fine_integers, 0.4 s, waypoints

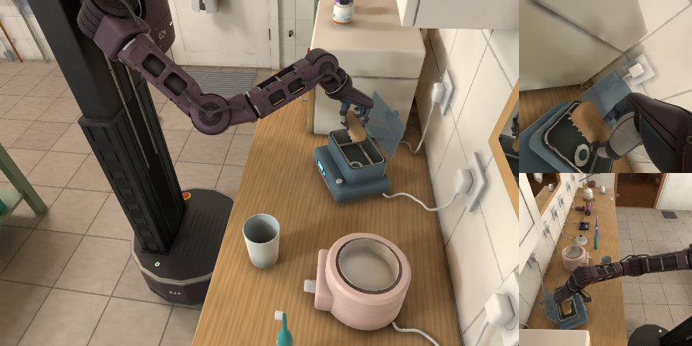R 631 -116 160, 7 -16 -98, 91 41 0, 20, tips 13 16 104, 12 58 105, 5 38 53, -8 34 48, -18 35 43. Camera 560 -892 753, -17 69 -71, 98 18 -6
63091,-11631,16049,16269,25074,-1396,2004,1256,1552,10449,1231,5835,10538,531,3795,5261,-835,3434,4769,-1844,3485,4328

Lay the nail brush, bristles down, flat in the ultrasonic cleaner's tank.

63374,-12217,13823,17433,26867,681,497,1374,3479,9975,1527,3905,9963,530,3746,5330,-843,3398,4831,-1819,3488,4326
